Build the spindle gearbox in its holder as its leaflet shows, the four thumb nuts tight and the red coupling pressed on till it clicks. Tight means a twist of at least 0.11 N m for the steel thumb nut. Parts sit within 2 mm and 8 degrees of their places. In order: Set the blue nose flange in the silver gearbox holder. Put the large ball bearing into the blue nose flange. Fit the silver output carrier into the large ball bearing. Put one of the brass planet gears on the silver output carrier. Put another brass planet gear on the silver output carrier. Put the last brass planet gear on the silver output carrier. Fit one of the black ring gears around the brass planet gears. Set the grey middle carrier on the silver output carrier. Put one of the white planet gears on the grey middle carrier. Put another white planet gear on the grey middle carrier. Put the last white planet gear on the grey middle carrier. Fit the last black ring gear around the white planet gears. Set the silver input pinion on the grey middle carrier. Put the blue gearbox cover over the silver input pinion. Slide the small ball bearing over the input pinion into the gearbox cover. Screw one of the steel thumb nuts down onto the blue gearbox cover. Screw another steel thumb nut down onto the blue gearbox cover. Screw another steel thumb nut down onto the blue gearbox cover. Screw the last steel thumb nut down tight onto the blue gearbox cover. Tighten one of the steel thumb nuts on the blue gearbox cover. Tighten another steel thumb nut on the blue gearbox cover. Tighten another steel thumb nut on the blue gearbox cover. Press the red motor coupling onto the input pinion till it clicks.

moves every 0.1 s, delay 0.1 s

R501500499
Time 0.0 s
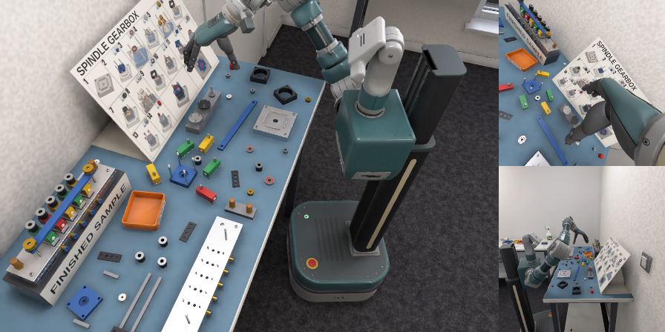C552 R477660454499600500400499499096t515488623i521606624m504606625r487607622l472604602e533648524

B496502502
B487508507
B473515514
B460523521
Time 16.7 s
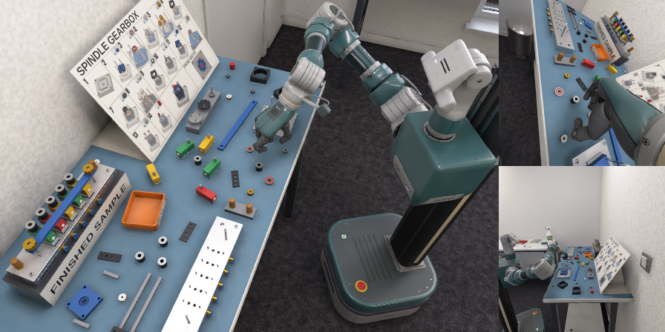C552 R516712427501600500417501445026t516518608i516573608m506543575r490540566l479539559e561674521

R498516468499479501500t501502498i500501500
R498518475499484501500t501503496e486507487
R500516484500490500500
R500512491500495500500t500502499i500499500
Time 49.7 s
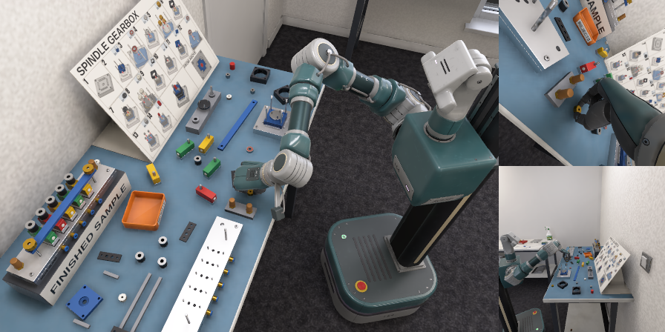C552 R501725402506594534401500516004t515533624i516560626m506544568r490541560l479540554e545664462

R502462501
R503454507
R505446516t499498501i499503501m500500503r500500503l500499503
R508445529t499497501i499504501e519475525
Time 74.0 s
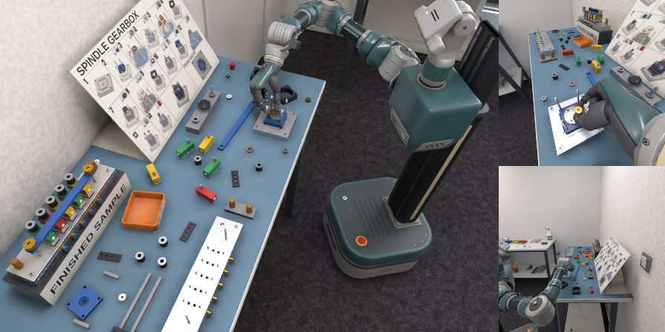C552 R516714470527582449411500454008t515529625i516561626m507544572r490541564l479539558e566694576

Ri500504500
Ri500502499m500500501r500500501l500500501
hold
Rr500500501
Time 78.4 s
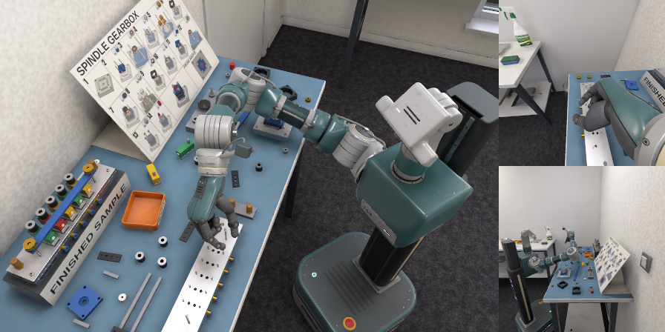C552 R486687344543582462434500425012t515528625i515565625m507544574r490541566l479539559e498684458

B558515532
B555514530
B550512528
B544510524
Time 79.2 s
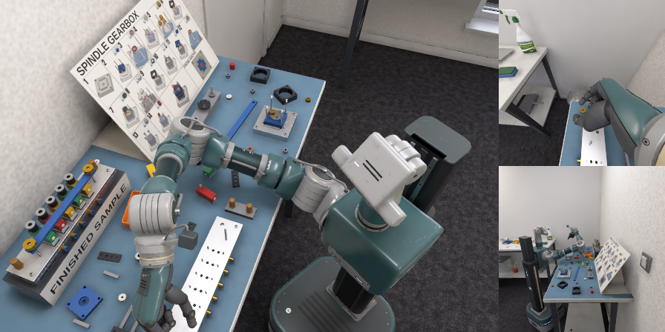C552 R470687299548582468445500417012t515528625i515565625m507544574r490541566l479539559e464684412

hold
hold
hold
hold
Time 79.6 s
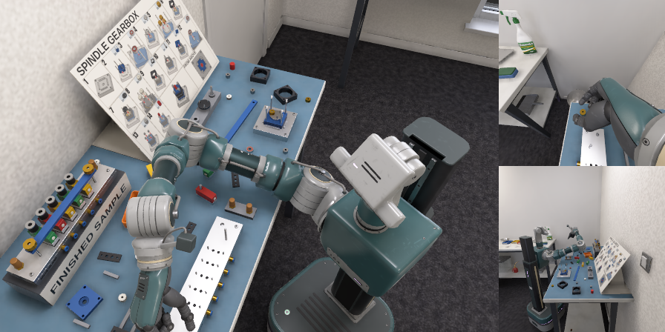C552 R469687299548582468445500416012t515528625i515565625m507544574r490541566l479539559e462684410

hold
hold
hold
R495497507501504501500
R488495514502509503500
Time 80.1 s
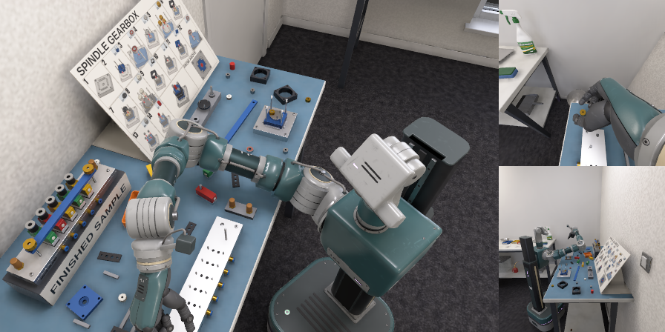C552 R469687298548582468445500416012t515528625i515565625m507544574r490541566l479539559e462684410

R481492523503515505500
R476490529505519505500
R468487536506524506500
R463485541508527506500e512488521
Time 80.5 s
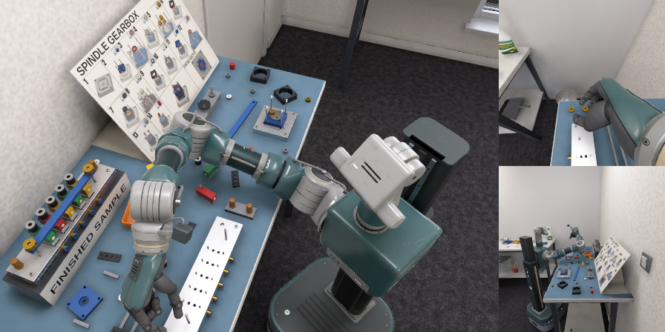C552 R461685306538585464431500428012t515528625i515565625m507544574r490541566l479539559e464682416

R459485544510530506500
R458483544510531506500
R457484544511531505500
R457484544512531504500
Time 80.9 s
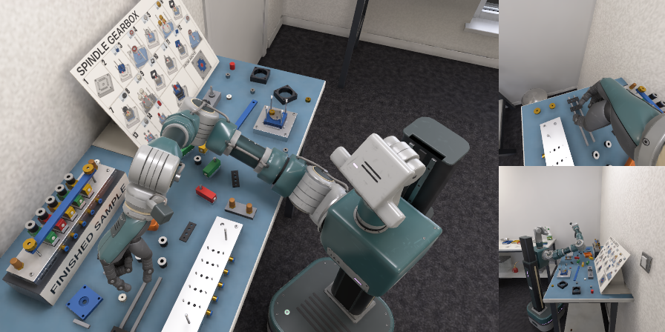C552 R444679324516592463408500460012t515528625i515565625m507544574r490541566l479539559e468678423

R457484544512531502500
R457483544512531501500e506482492
R456484544512531500500
R456484544512531499500
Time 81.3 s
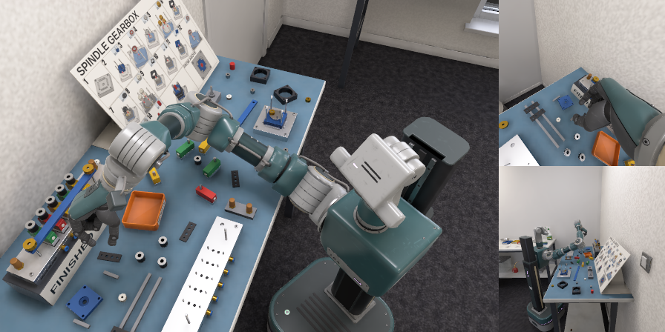C552 R426673342500597474400501502012t515528625i515565625m507544574r490541566l479539559e470672421

R456485541511530498500
R459485539511528498500
R464486535509524497500
R469488531508521497500
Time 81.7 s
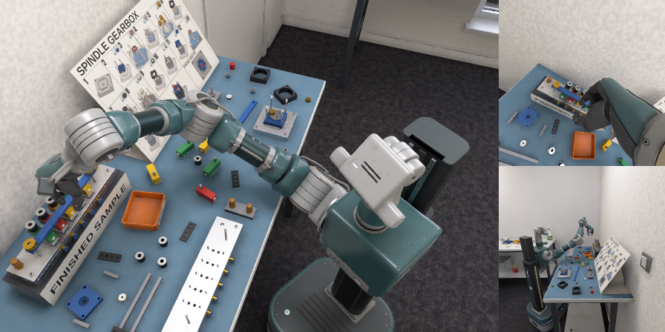C552 R408667359496599489409501541012t515528625i515565625m507544574r490541566l479539559e472665413

R474491525506518498500
R480492519505514498500
R486494513504510499500
R492496508503506499500
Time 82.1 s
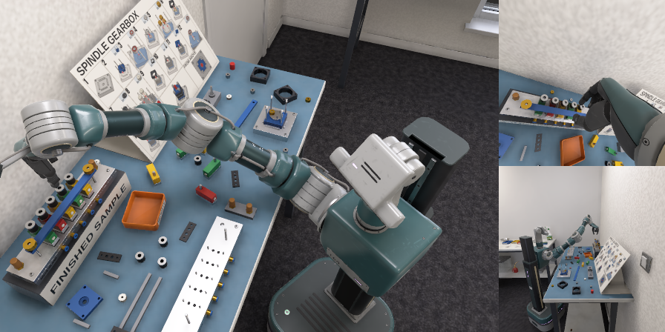C552 R398664371499600498423501563012t515528625i515565625m507544574r490541566l479539559e472661401

R496498504502503500500
R499499502
hold
hold
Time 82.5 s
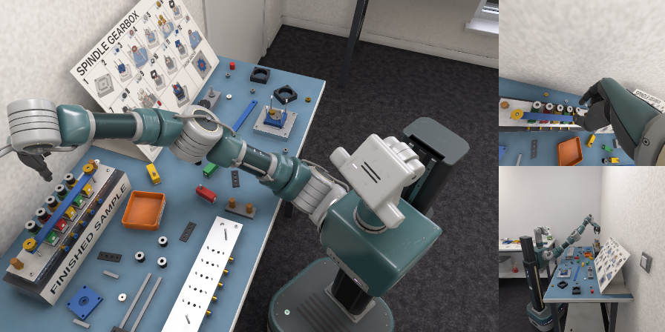C552 R395663373500600500426500568012t515528625i515565625m507544574r490541566l479539559e472660395

R502499500
R502499500500501500500
hold
hold
hold
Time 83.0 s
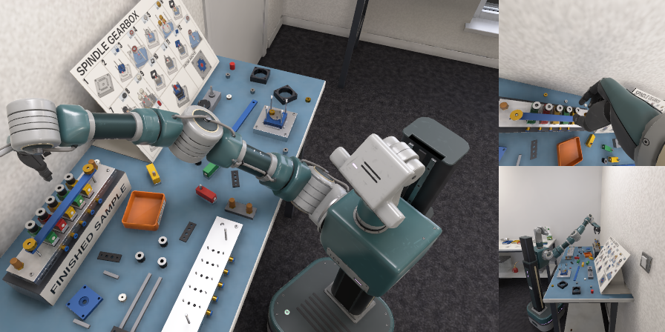C552 R395663373500600500427500568012t515528625i515565625m507544574r490541566l479539559e472659394

R502500500
Re499498505
R502500500
Re496496511
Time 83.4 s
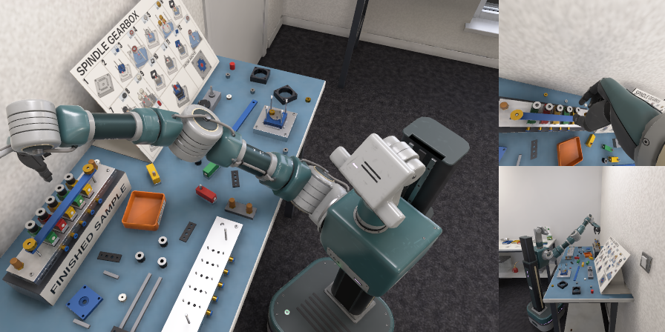C552 R395663373500600500427500568012t515528625i515565625m507544574r490541566l479539559e472659395

Re495496512
R502500500e495493515
Re496493513
Re495492513
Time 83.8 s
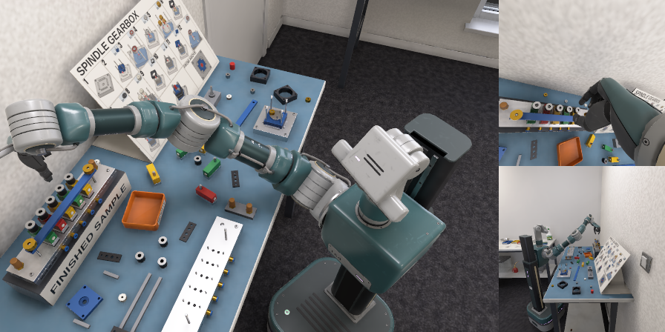C552 R395663373500600500427500568012t515528625i515565625m507544574r490541566l479539559e471657400

R502500499e495492513
Re495491514
R502500500e495490514
Re495489513
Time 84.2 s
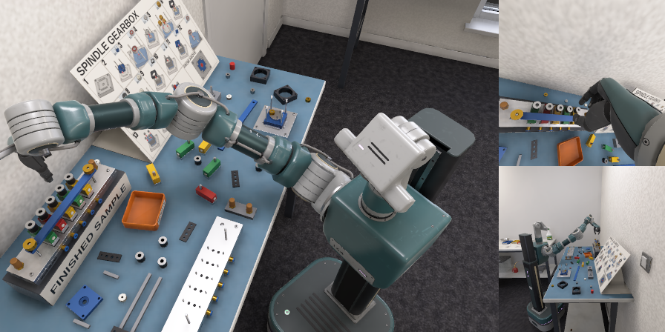C552 R395663373500600500427499568012t515528625i515565625m507544574r490541566l479539559e469653405

Re496489512
R502500500e496489511
Re497489511
Re497489510
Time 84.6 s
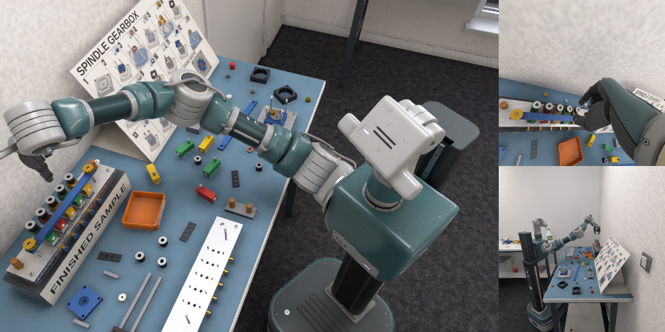C552 R395663373500600501427499568012t515528625i515565625m507544574r490541566l479539559e468648411

R502499500e497489509
Re497489508
Re498490507
Re498491505
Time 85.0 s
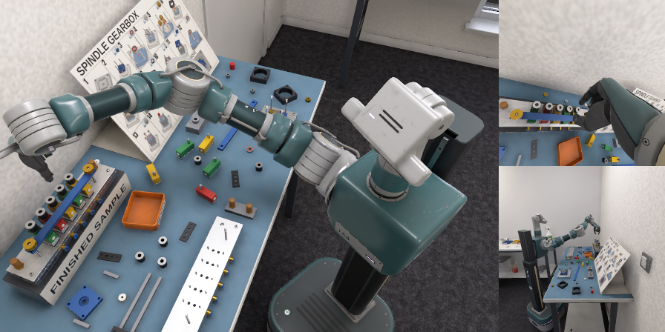C552 R395663373500600501427499568012t515528625i515565625m507544574r490541566l479539559e467643415

Re498493504
Re498494504
R503498499
Re499496502
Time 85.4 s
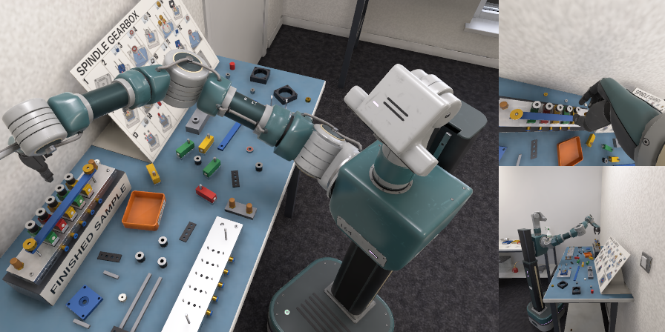C552 R395663373500600500427499568012t515528625i515565625m507544574r490541566l479539559e466640417

hold
hold
hold
hold
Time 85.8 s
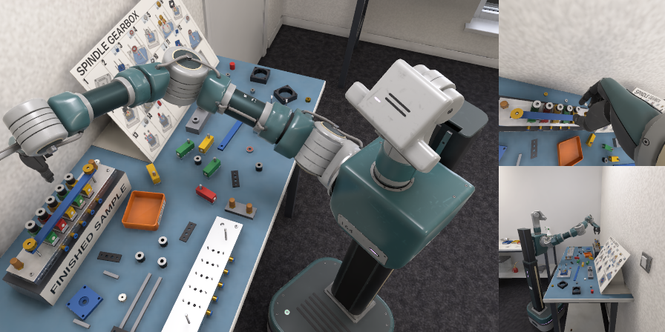C552 R395663373500600501427499568012t515528625i515565625m507544574r490541566l479539559e466639417

hold
B501500502
B507503512
R501499500 B517507529
B529512548
B537515561
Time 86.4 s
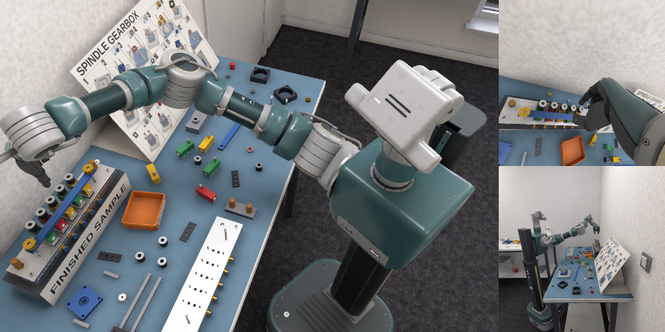C552 R394663366499600500425500566012t515528625i515565625m507544574r490541566l479539559e463639411

B540517566
B537516561
B529512549
R504497505499500500500 B518507531
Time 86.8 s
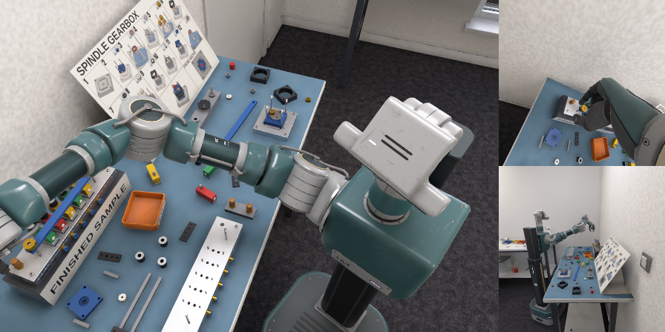C552 R389663318500600501414499552012t515528625i515565625m507544574r490541566l479539559e450639376

hold
hold
hold
hold
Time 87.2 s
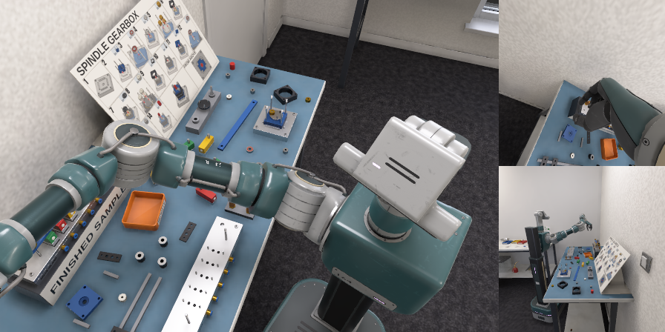C552 R390663304500600500412500547012t515528625i515565625m507544574r490541566l479539559e448639366

hold
hold
hold
hold
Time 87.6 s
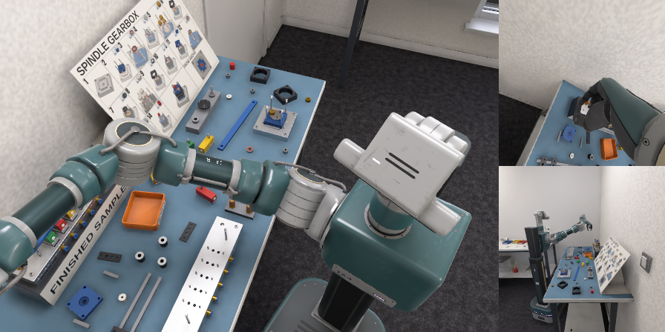C552 R390663304500600500412500547012t515528625i515565625m507544574r490541566l479539559e448639365

R496503508501502500500t500498500i500502500
R489508516501505499500t500493500i500507500
R480514526502508499500t500488500i500512500
R474517533502510499500
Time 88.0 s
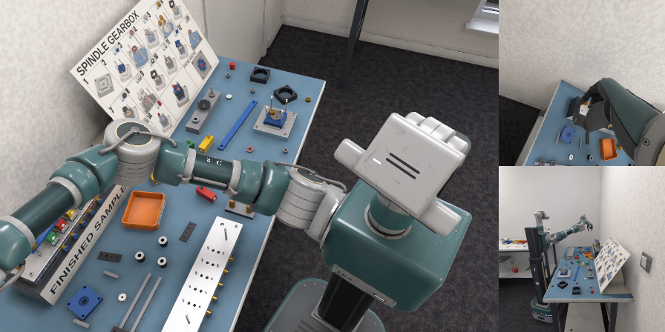C552 R388665307501600501413500550016t515525625i515568625m507544574r490541566l479539559e448640366

R468522541503512498500
R464525547504514497500
R466528553504515497500
R472529556504516497500
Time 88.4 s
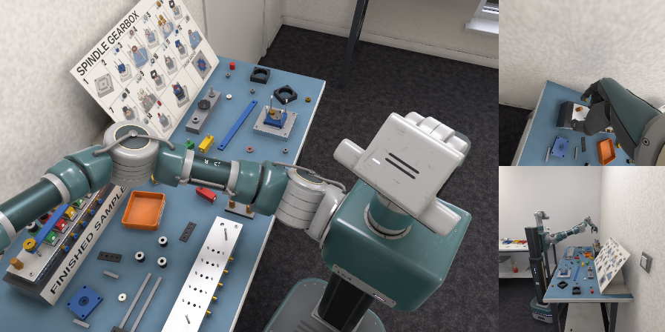C552 R376673323504600504422501563030t515516625i515578625m507544574r490541566l479539559e446644368

R480530561504516497500
R488529562504517497500
R497530562504516497500
R503529559503515497500
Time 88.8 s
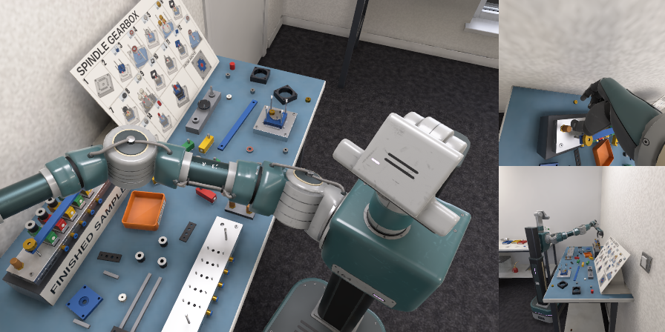C552 R366685346511599508438501579030t515516625i515578625m507544574r490541566l479539559e445650371

R506529551502513497500
R506529541502511497500
R505528528502508498500
R504526518501505499500
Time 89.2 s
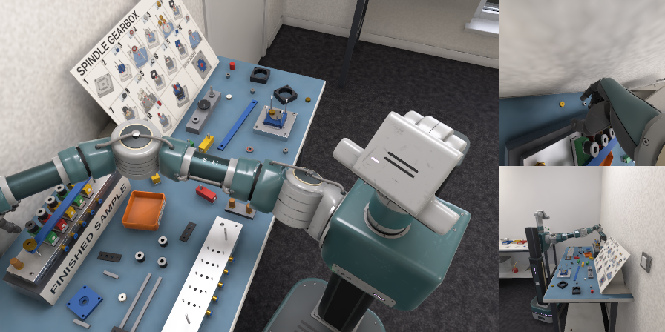C552 R367697367517598509454500589030t515516625i515578625m507544574r490541566l479539559e446656381

R503520510
R503514505500501500500
R502507501
hold
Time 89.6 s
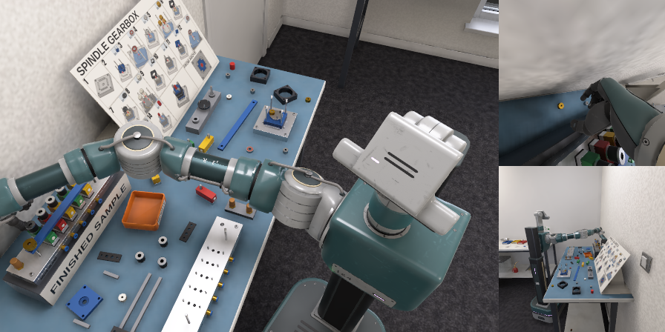C552 R368706372518598509458500591030t515516625i515578625m507544574r490541566l479539559e446659383

hold
R502499500
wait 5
R503498501
hold
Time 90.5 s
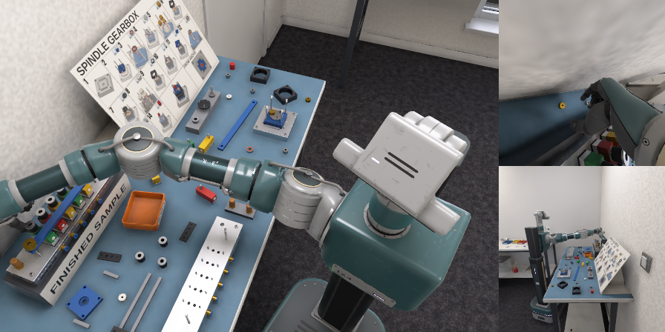C552 R368707372518598509458500591030t515516625i515578625m507544574r490541566l479539559e446659383

hold
hold
R501505500
R500511501
R499515501500500499500
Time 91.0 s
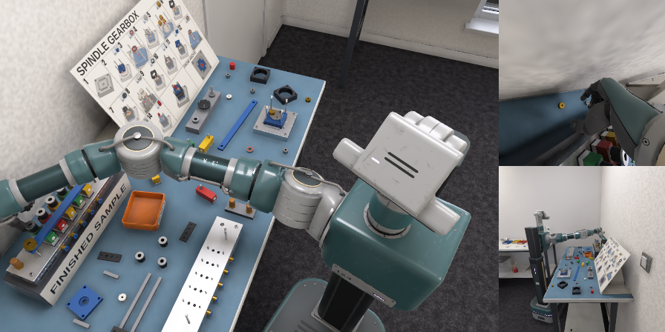C552 R368707372518598509458500591030t515516625i515578625m507544574r490541566l479539559e446660383

R499516501
R499516501
R501515501
R502513501
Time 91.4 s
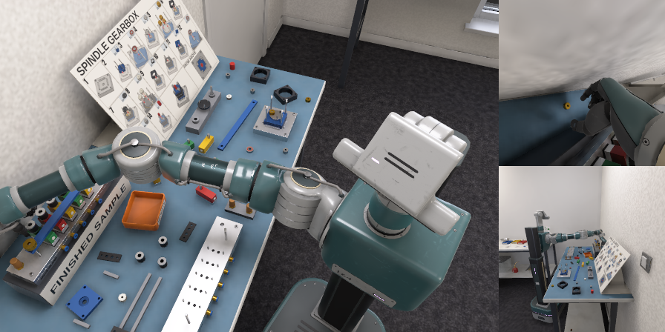C552 R367714373519598509458500591030t515516625i515578625m507544574r490541566l479539559e445662381

R502510500
R502506500
R502502500
hold
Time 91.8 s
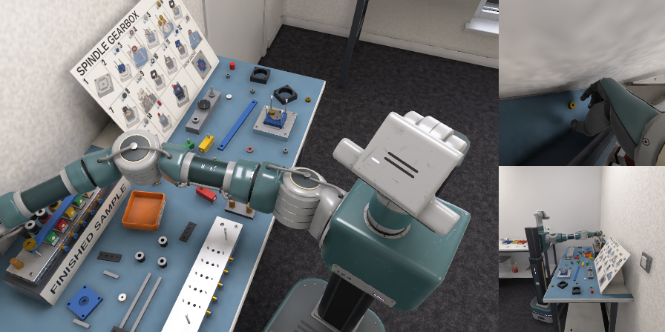C552 R367719373519598509458500591030t515516625i515578625m507544574r490541566l479539559e445663381

hold
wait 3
R500502500
R499506499
R499508499
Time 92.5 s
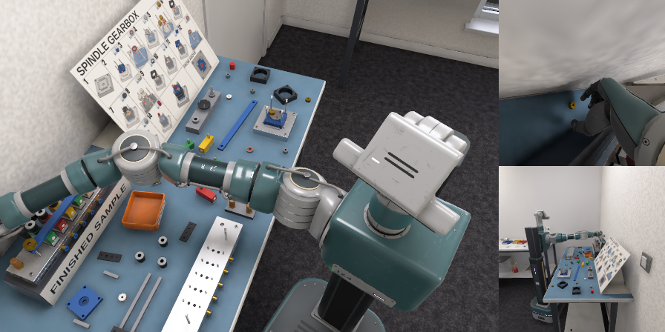C552 R366719373519598509458500591030t515516625i515578625m507544574r490541566l479539559e445663381

R501509499
R502508500500501501500
R503508501
R502506501
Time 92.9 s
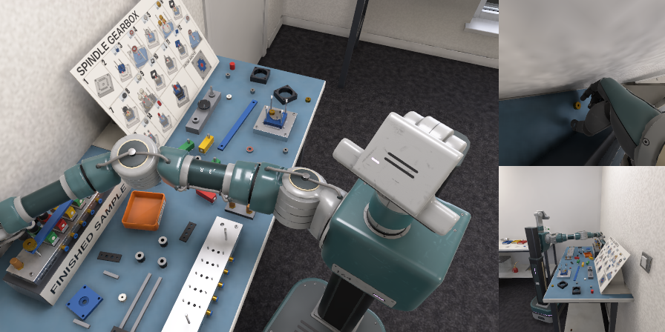C552 R366723372519598509459500591030t515516625i515578625m507544574r490541566l479539559e444664379

R502505501
hold
R502502500
hold
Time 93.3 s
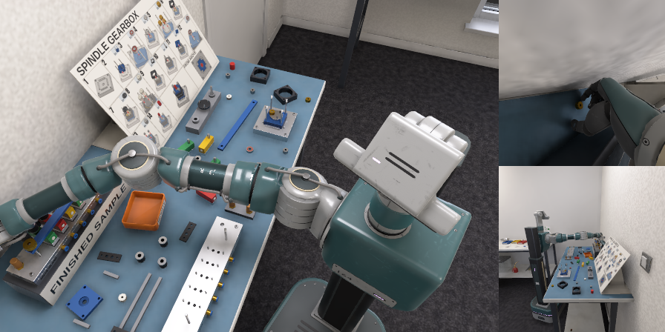C552 R366725373519598509459499591030t515516625i515578625m507544574r490541566l479539559e444665379

hold
R502501500
R502500500t500505500i500498501
Rt500510500i500492501
Rt500507500i500488500
R503500500t500505500i501492500
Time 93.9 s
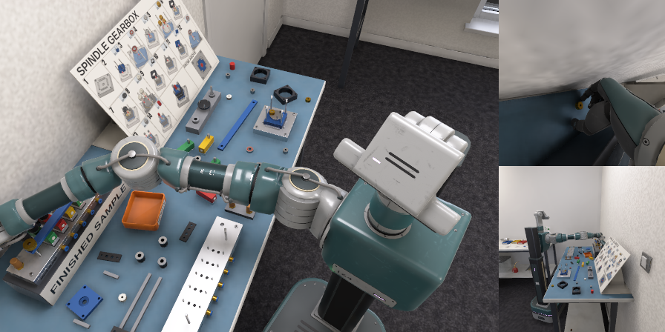C552 R366725372519598509459499591025t515520625i514577626m507544574r490541566l479539559e444665379

Rt500504500i501490499
Rt500502500i501493499
Rt501506499i502488498m500500499r500500498l500500499
Rt501507498i502489498m500500497r500500497l501500497
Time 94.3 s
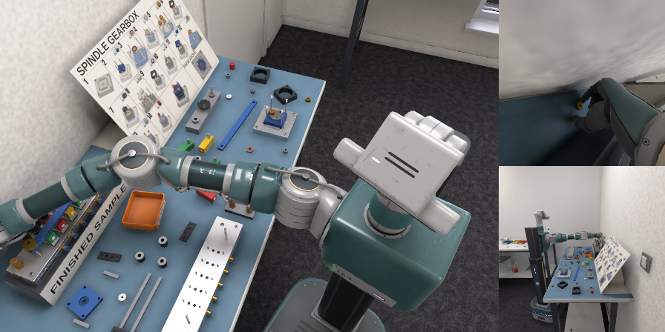C552 R366725373519598509459499591016t515526625i514570626m507544574r490541566l479539559e444665379

hold
Rt500504499i500494499m500500497r500500497l501501497
Rt499496501i499504501m499500502r500500502l500500502
Rt499495502i499505501m499499503r500500502l500500502
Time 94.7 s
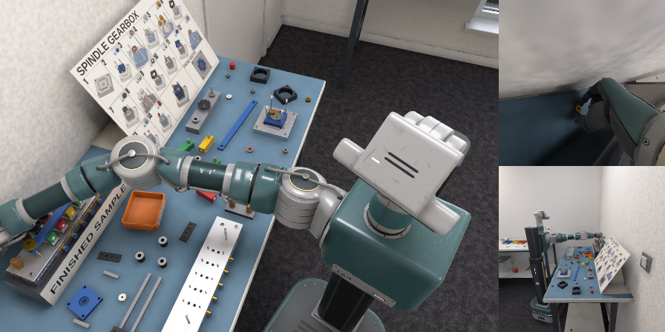C552 R366725372519598509459500591005t516532623i516561624m507544570r490540563l479539556e444665379

Rt499495501i499506501
Rt500498500i499506501m500500502r500500502l500500502
hold
Rt500501500i499505501
hold
